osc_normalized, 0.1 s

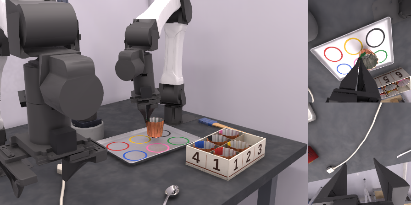R 398 -294 121, -3 -1 -100, -3 100 -1, 75. L 137 122 69, 7 6 -100, 53 84 9, 4. Camera 878 -463 386, -74 61 -27, 64 77 0

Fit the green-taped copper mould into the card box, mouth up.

[0.000, 0.000, 0.000, 0.000, 0.000, 0.000, -1.00, 0.011, -0.022, 0.096, -0.027, -0.013, -0.002, 1.00]
